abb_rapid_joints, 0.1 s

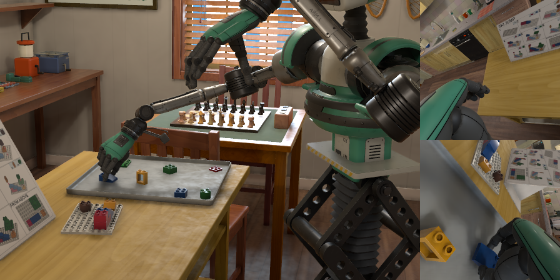R joints 47 59 -55 70 89 -35 -64, 592 -417 27, 32 -27 -91, 64 77 0, 14, tips 15 26 124, 16 67 125, 6 43 70, -10 40 63, -21 39 56. L joints 85 62 -40 109 75 -104 36, 460 290 440, 0 0 -100, -100 0 0, 96, tips 15 12 123, 21 -106 124, 4 -106 125, -13 -107 122, -28 -104 102. Torso joints 328. Base. Camera 806 1405 637, -27 -93 -26, -96 28 2
T_ROB_R: MoveAbsJ [46.5,58.8,-55.1,69.7,89.4,-35.4,-63.9], vmax, fine, tool0;
T_ROB_R: g_MoveTo 14.0;
T_ROB_R: Set_thumb [15.0,26.0,124.0];
T_ROB_R: Set_index [15.9,66.8,125.2];
T_ROB_R: Set_middle [6.1,43.4,70.5];
T_ROB_R: Set_ring [-10.1,40.2,62.9];
T_ROB_R: Set_little [-20.9,39.0,56.3];
T_ROB_L: MoveAbsJ [85.4,62.3,-40.4,108.8,74.6,-104.1,36.1], vmax, fine, tool0;
T_ROB_L: g_MoveTo 96.0;
T_ROB_L: Set_thumb [15.1,12.0,123.1];
T_ROB_L: Set_index [21.1,-105.7,124.2];
T_ROB_L: Set_middle [4.0,-106.2,125.3];
T_ROB_L: Set_ring [-12.5,-106.9,121.5];
T_ROB_L: Set_little [-28.1,-104.4,102.2];
Set_torso [327.5];
Set_base [0.0,0.0,0.0];

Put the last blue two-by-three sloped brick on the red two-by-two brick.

T_ROB_R: MoveAbsJ [45.7,58.8,-52.8,69.3,95.6,-39.1,-74.5], vmax, fine, tool0;
T_ROB_R: g_MoveTo 0.0;
T_ROB_R: Set_thumb [16.9,48.7,117.2];
T_ROB_R: Set_index [18.7,44.7,118.2];
T_ROB_R: Set_middle [6.1,43.4,68.3];
T_ROB_R: Set_ring [-10.1,40.2,60.6];
T_ROB_R: Set_little [-19.9,40.0,54.3];
Set_base [0.1,0.1,0.0];
